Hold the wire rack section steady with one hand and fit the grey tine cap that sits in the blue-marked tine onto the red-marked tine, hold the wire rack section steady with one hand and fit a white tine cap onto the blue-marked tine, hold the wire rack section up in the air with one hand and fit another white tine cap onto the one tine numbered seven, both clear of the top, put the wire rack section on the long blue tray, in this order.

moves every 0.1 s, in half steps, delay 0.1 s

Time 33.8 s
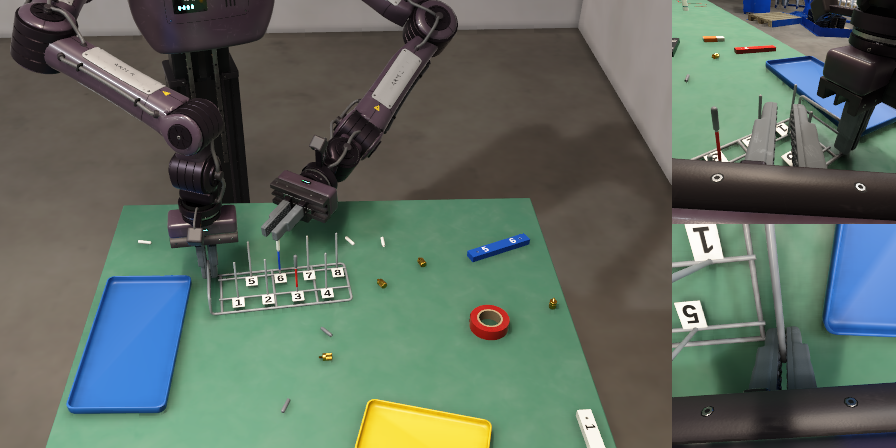C537 R441731517500600501401500484004e381634549 L468709518448514416415497552011e542669636

L532504520550490504500e526450504
L536508521557488506500
L536510523561484506500
L538512527562480503500
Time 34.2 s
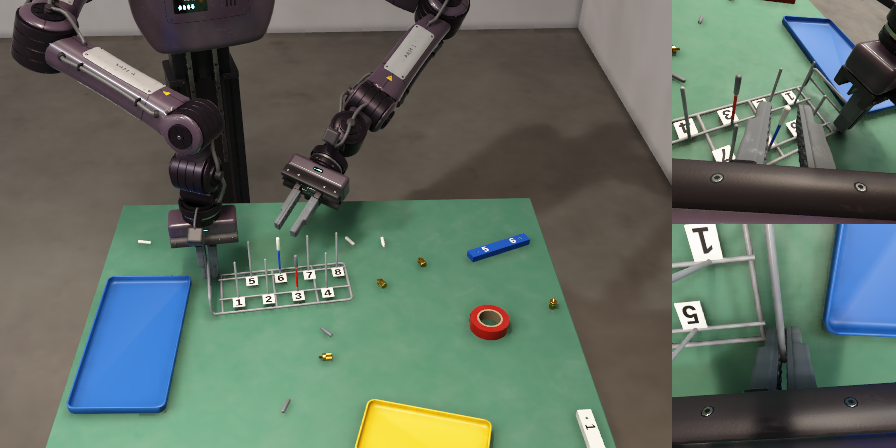C537 R442731517499600501401500484004e381634549 L475710522453541422412477541020e548660638

L538512529560476502500
L540512529560474498500
L540512529558470496500
L540510531556468494500
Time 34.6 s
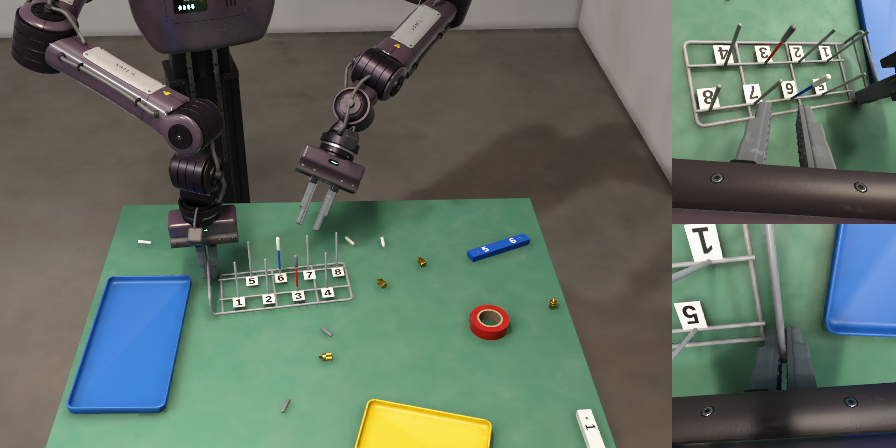C537 R442731517499600501401500485004e381634549 L484713528465573441407464510020e548653633

L540508531556466492500
L538506531555464488500e464466424
L537508533553462486500e460454425
L534512530547464484500e457448429
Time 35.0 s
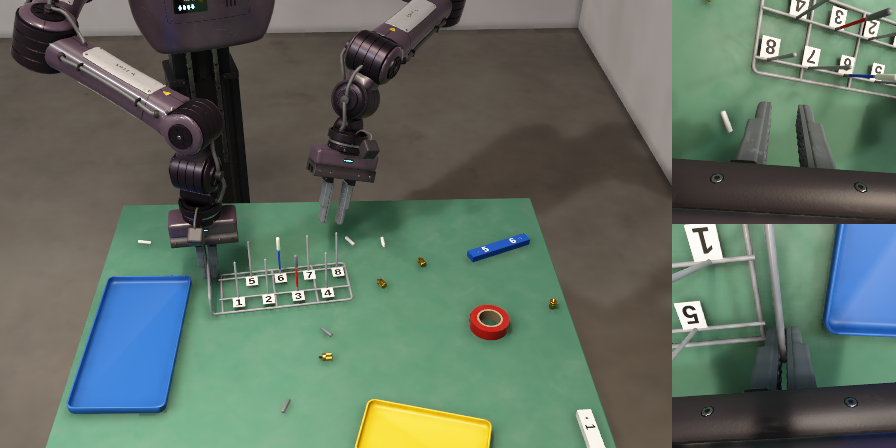C537 R442731517499600501401500485004e381634549 L494715535482593469408473472020e544647621

L532516526539468485500e455452435
L524518520529476486500e460466453
L515520515519484489500e465480460
L507522510512492493500e474488474
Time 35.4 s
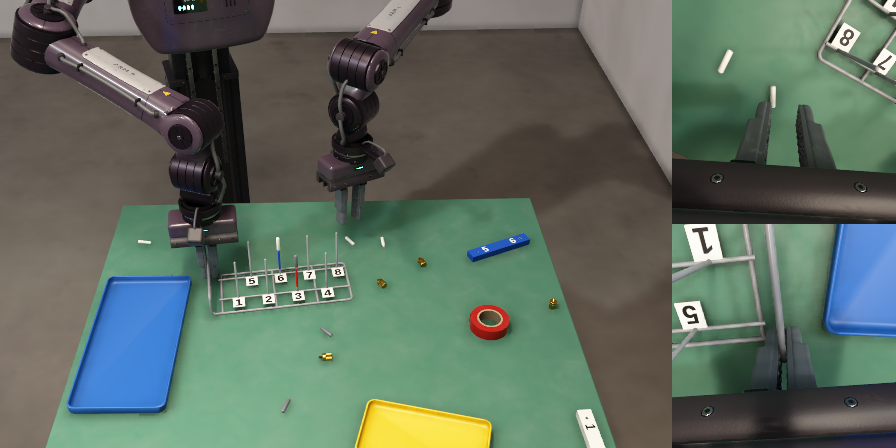C537 R442731517499600501401500485004e381634549 L502719540497600495416495445020e536637609

L502518504e485494485
L500510502500500500500
hold
hold
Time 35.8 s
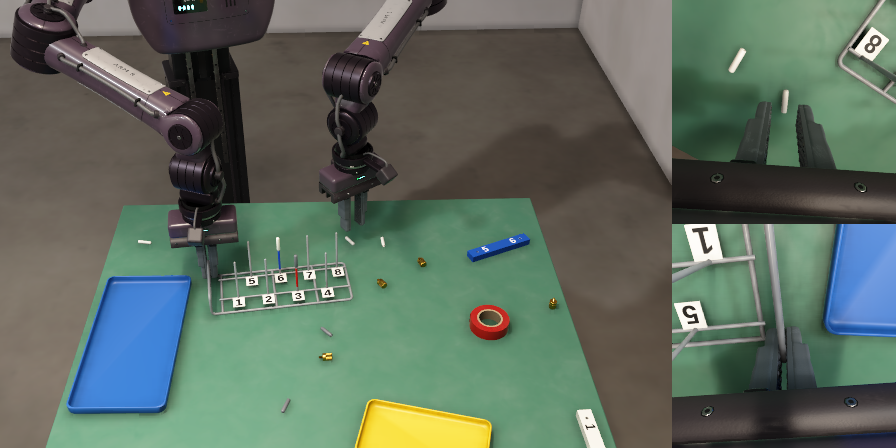C537 R442731517500600501401500485004e381634549 L503723541500600500418500442020e533635606

hold
L496508502
L496520502e491500493
L496530502e487494487
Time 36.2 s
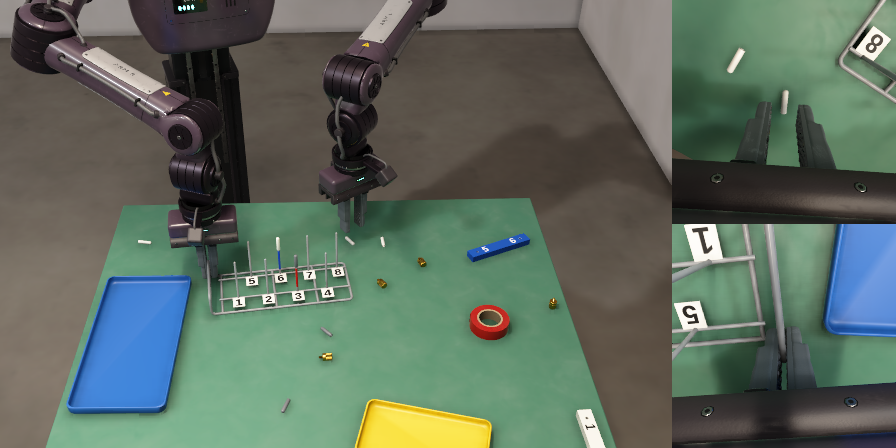C537 R442731517500600501401500485004e381634549 L503724542500600500418500442020e533636606

L496532500e485496485
L496530502e487502487
L498524502e491508493
L500514502e493506492
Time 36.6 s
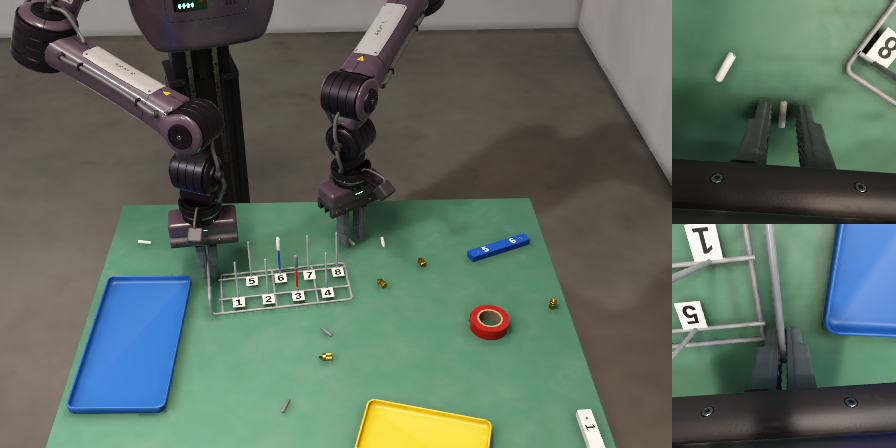C537 R441731517500600501401500485004e381634549 L502731542500600500418500442020e531635604

L498506502
hold
hold
L500500502500500500480
hold
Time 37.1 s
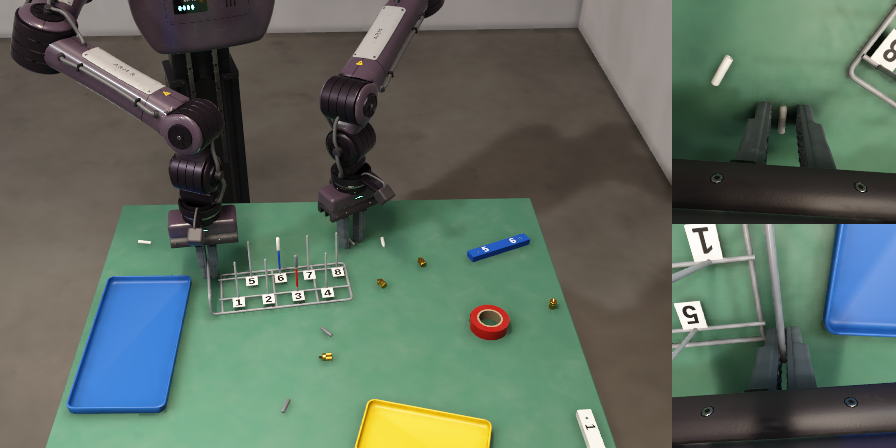C537 R441731517499600501401500485004e381634549 L502733541500600500418500442020e531635604

hold
L498498502
hold
hold
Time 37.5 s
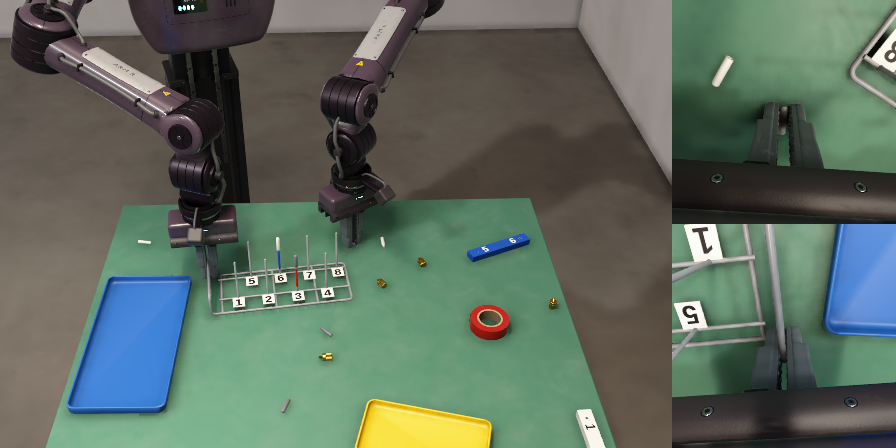C537 R441731517500600501401500485004e381634549 L502733541500600500418500442005e531635604

hold
hold
R498498502 L498490502
R498494502 L494480500498502500500
R498482502 L484464495492508505500
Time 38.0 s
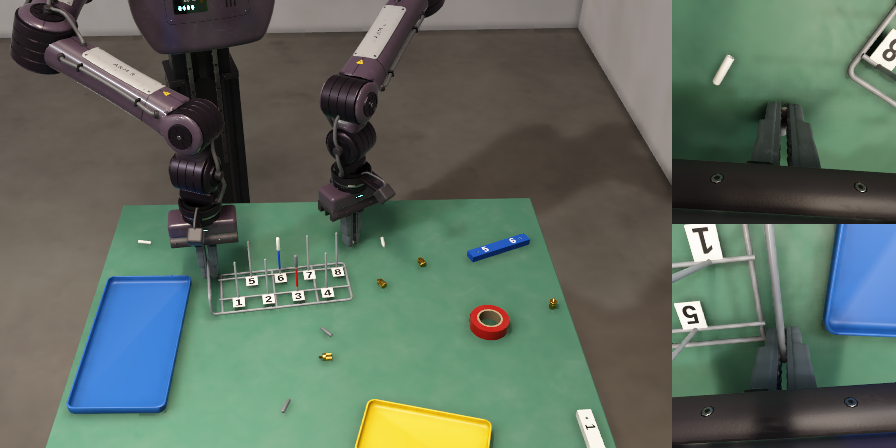C537 R441731517499600501401500485004e381634549 L502732541500600500418500442005e531635604

R498470502498500498500 L471450490487516511500
R500460504e496472500 L457440485477526518500
R498452502e502458502 L440430476468534522500
R500450502e502466502 L432426471458538523500
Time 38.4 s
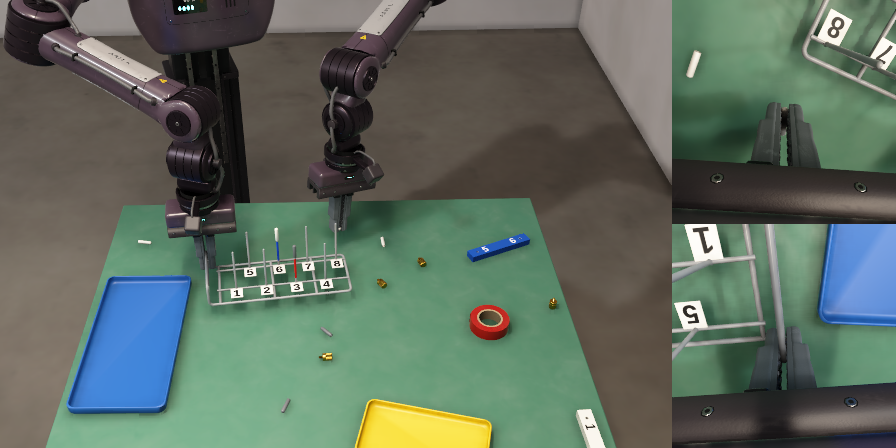C537 R441724517500600500401500485004e380630549 L494720538489599487411484457005e536631608

R500454502e506466504 L429424467450540524500
R500456502e508462505 L433424463443538522500
R498458502 L439424464439534519500
R498468502 L451424466437528513500
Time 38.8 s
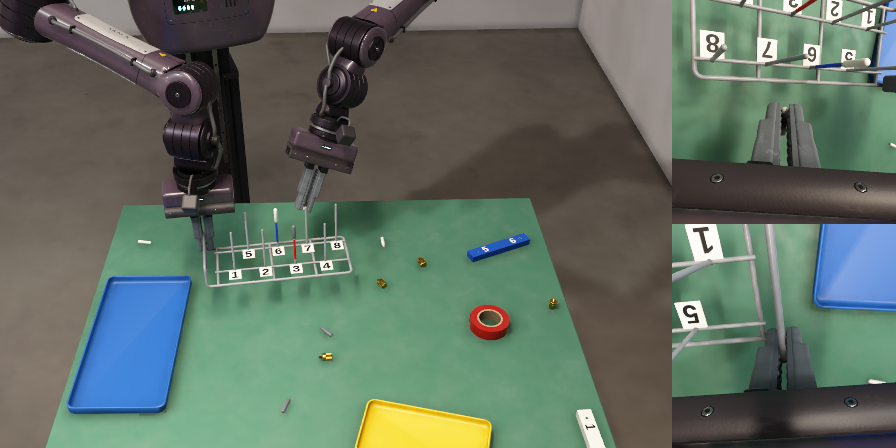C537 R441714517500600500401500484004e379621550 L480704530465584458409460495005e544630619

R498480502 L463424467432524509500
R498490502 L478432470430516503500
L494438472428510499500e517526543
R498498502500500498500 L510448477427502493500e513534539
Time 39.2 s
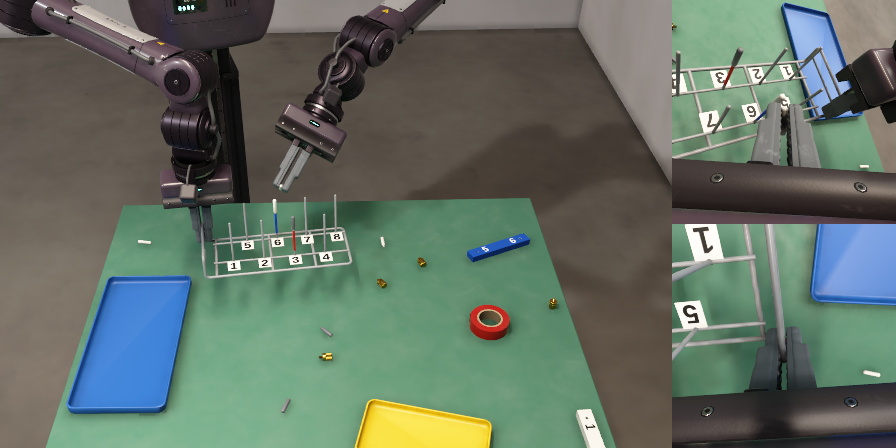C537 R441711517500600501401500485004e379619551 L473688523453553429412463530005e550635631

L523460484429496489500e506544530
L532480494437490487500e499546516
L534496497445488488500
L530512502457488489500
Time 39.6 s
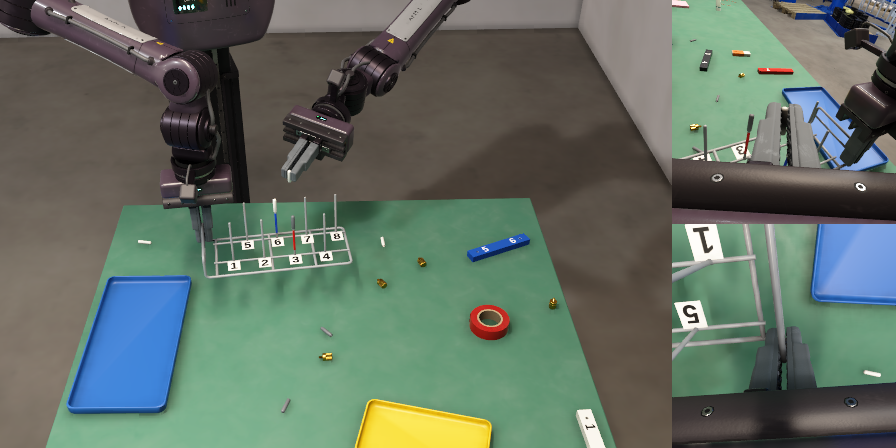C537 R441711517500600501401500485004e379619551 L478680520459516410409489540005e552643638

L522520504471490492500
L512520503484494495500
L502516502
L500510502
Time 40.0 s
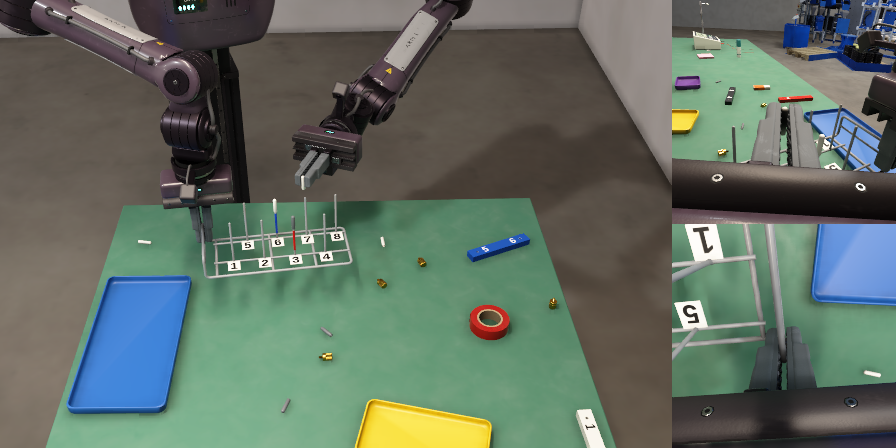C537 R441711517500600501401500485004e379619551 L483684520464500407407500536005e551650638

hold
hold
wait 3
R496496502
hold
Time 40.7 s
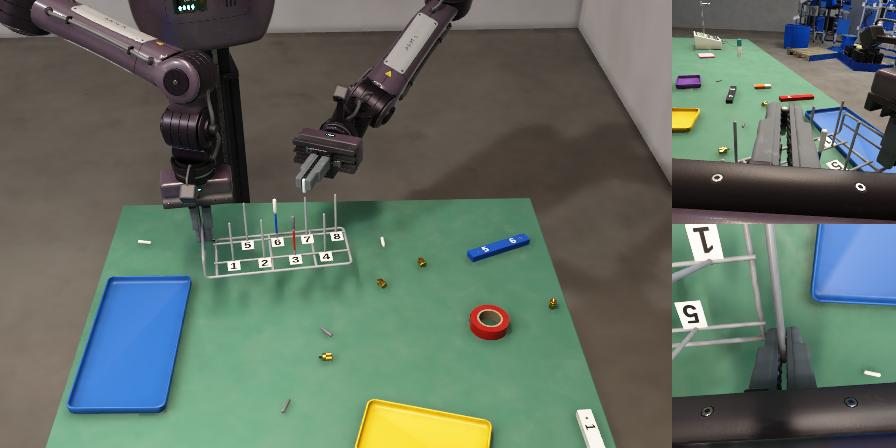C537 R441711517500600501401500485004e379619551 L483685520465500406406500535005e551651638

hold
hold
L498502502
L498506502
L496508502
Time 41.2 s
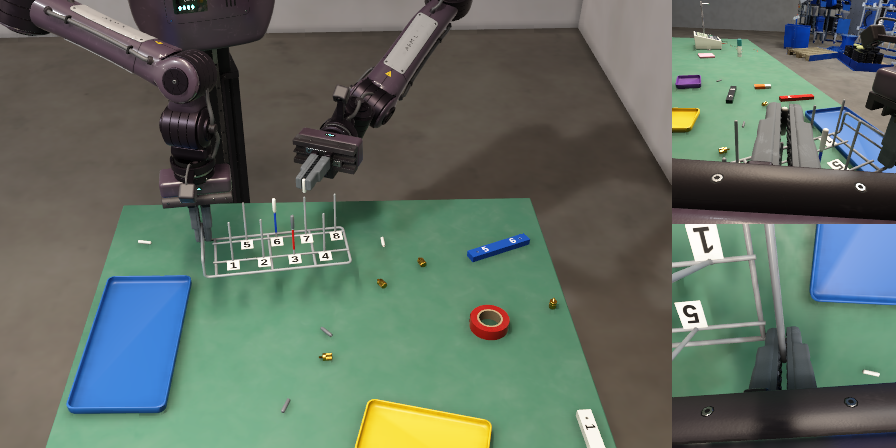C537 R441711517500600501401500485004e378618551 L483685520465500406406500535005e550651638

L496510502
L498510502
L500508500
L498510502500502502500
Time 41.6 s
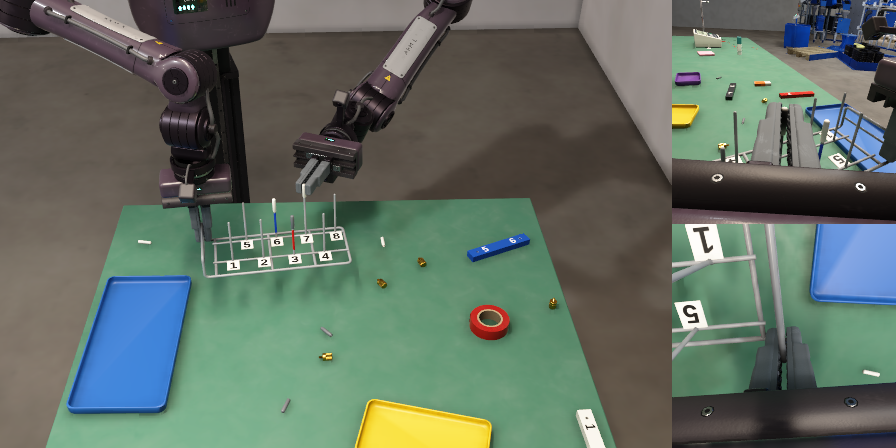C537 R441711517500600501401500485004e378618551 L483687520465500406406500535005e550652637

L498512502
L500510502498500502500
L500506502
hold
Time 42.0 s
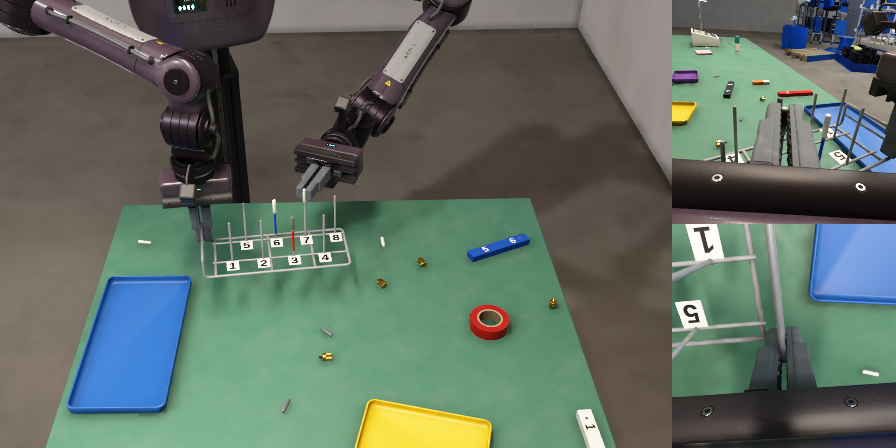C537 R441711517499600501401499485004e379618551 L483690520464499407407499536005e549654636

hold
L498500502502500500510
L498500502502500500506
hold
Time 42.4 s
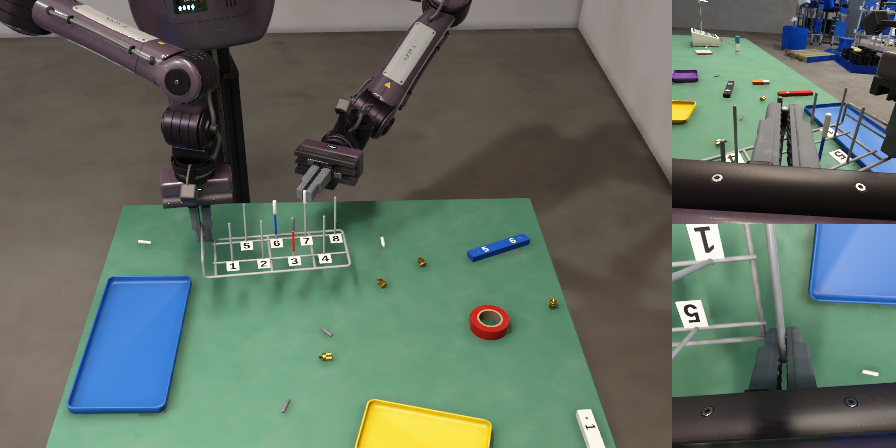C537 R441711517499600500401499484004e379618551 L483690520464499407407498536005e549654636

hold
hold
hold
L498496504498500500540
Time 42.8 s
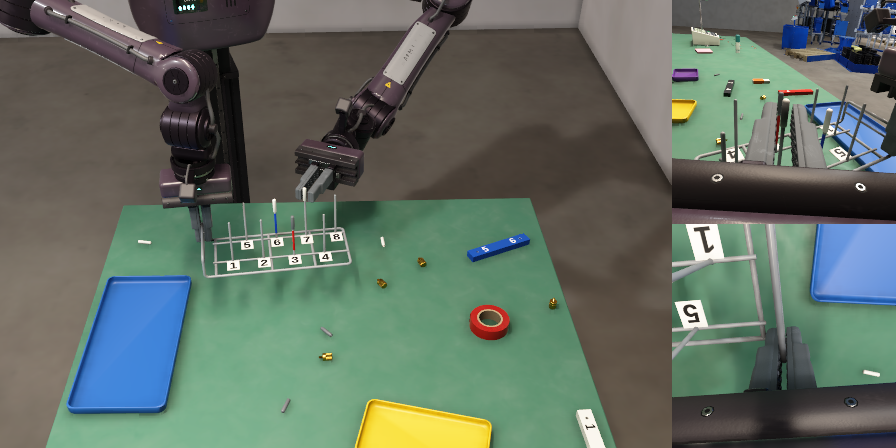C537 R441711517500600501401500485004e378618551 L483691520464499407407498536011e549654636

L503496514498500500540
L506496528500500502540
R498498504 L504498550505500514540
L497502566512498529540
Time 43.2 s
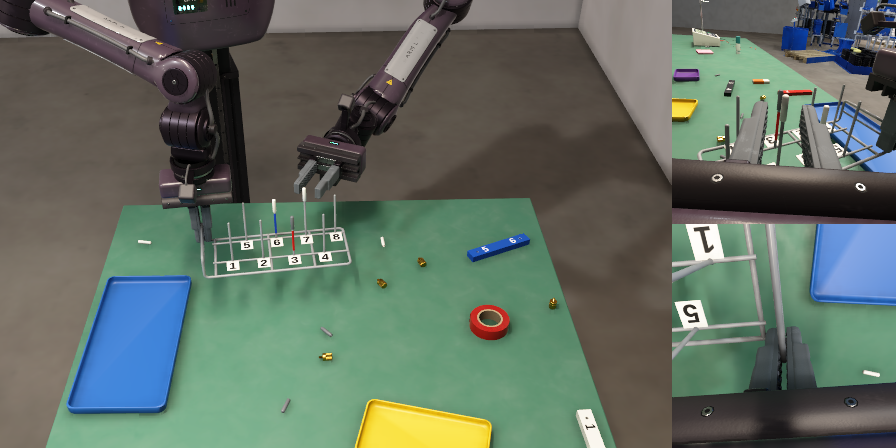C537 R441711517500600501401500485004e378618551 L484690524464499407407496536033e550654639

L489506571518496547540e507504534
L483510563521496561540
L484514549521496567540
L486512533521496567527
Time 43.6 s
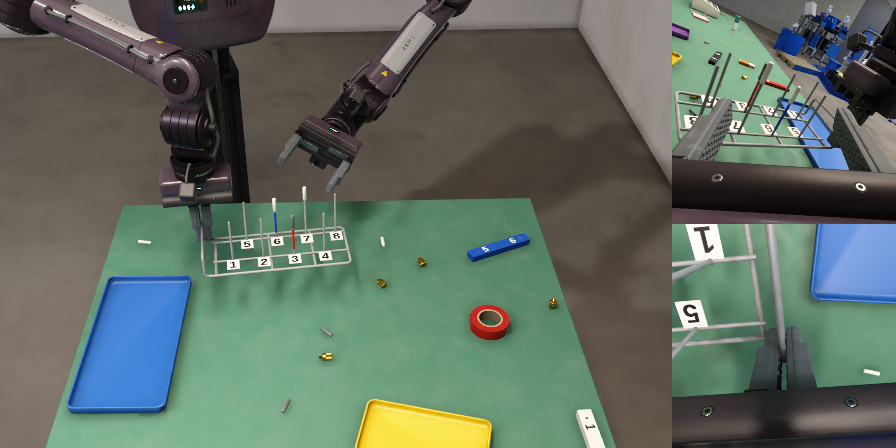C537 R441711517500600501401500485004e378619551 L482692538467499406415456530090e552654648

L491512519521494565500
L496512506519492565500
L501514490519492567500
L506516475519492567500e488520479
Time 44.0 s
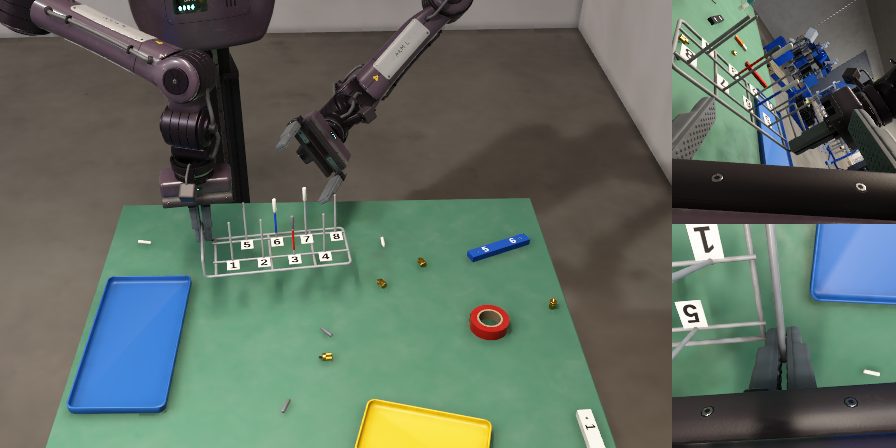C537 R441711517500600501401500485004e378619551 L481695541473498404447417517110e551659650

L509516461517492565500
L513516453514492559500
L508510469509494535500
L501500488505498514500
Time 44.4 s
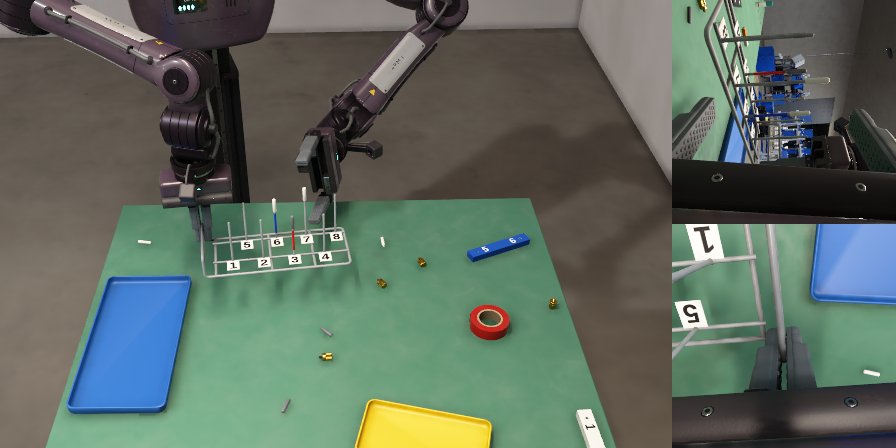C537 R441711517500600501401500485004e378619551 L484699532479498402490401504110e548664645

L499500484503498510500
L500502468503496514500
L495502456503498512500
L490500453
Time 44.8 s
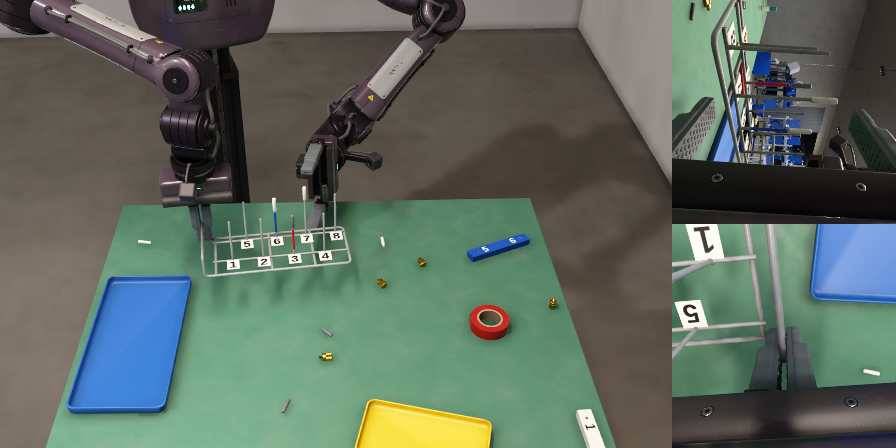C537 R441711517500600500401500485004e378619551 L484700527481499402499400501110e546666642

L491498461
L492498475500500498464
L495504488
L498512498e493502486
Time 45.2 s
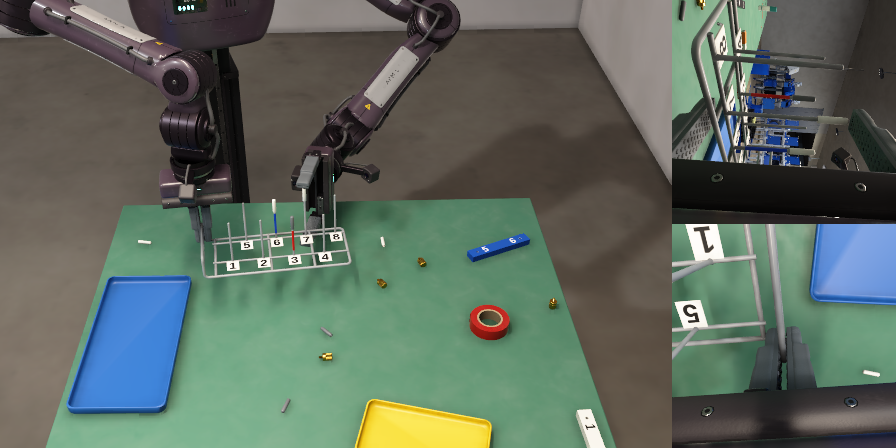C537 R441711517500600501401500485004e378619551 L483700519481499402500400501110e543668637

hold
hold
hold
hold
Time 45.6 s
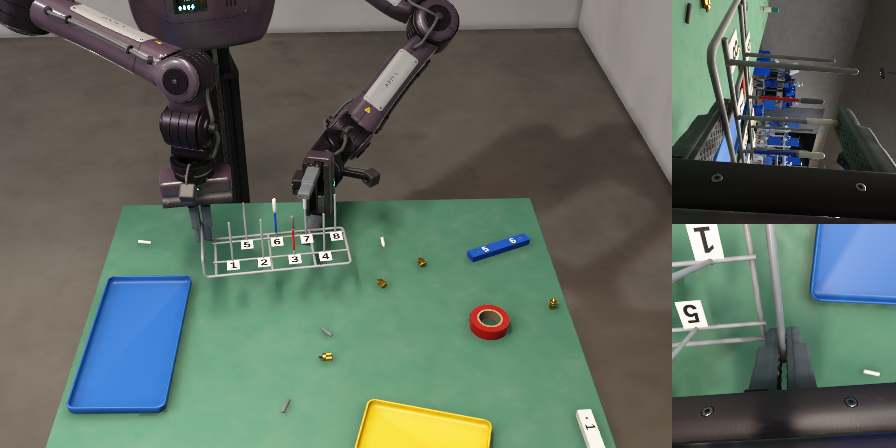C537 R441711517500600501401500485004e378618551 L483702518481499402499400501086e543668635

L496498502
hold
hold
L496498502500500502514
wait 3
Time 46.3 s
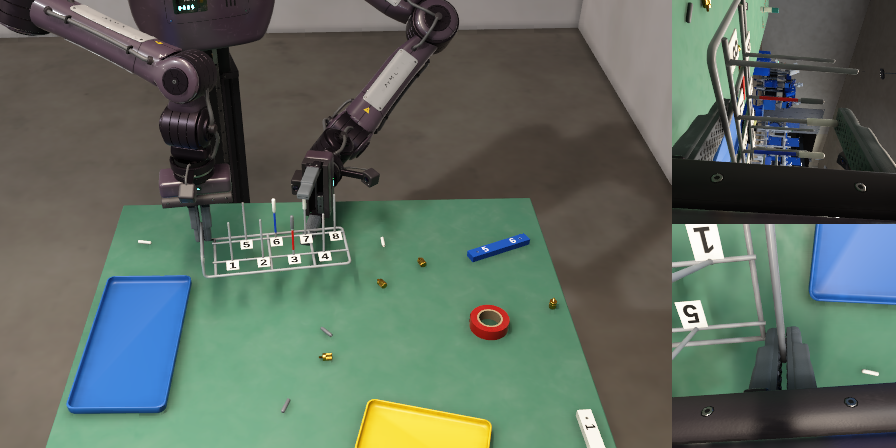C537 R441711517500600501401500484004e378618551 L483702519481499402500400501086e543668635

hold
L500498502
L500498504
L501498514
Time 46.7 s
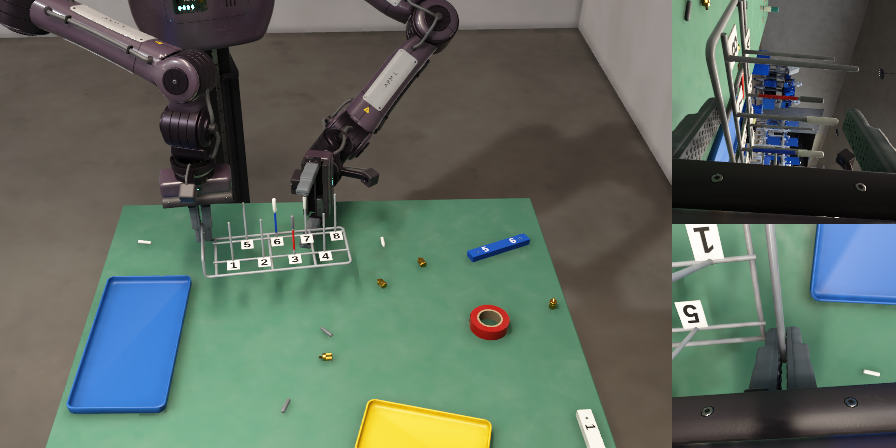C537 R441711517500600501401500485004e378618551 L483702519481499402500400501100e542668635

L504500528
L507500546
L508498556
L508498550
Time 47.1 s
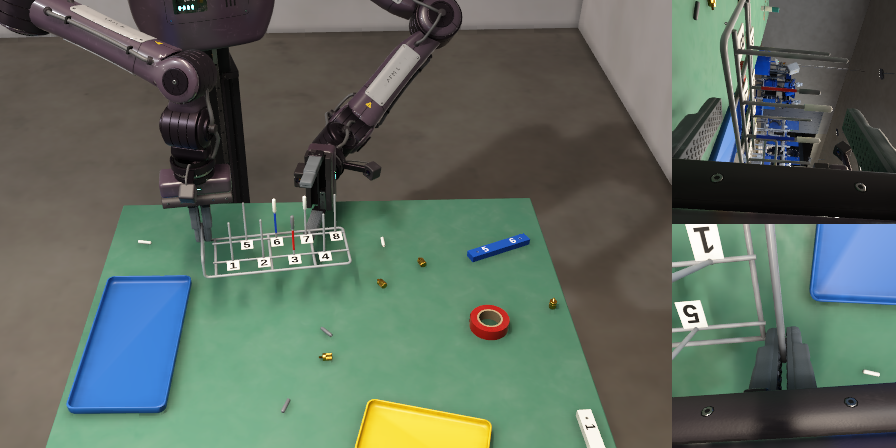C537 R441711517500600501401500485004e378618551 L484702526481499402500400501100e544668639

L505498534
L501498516
L498500506
hold
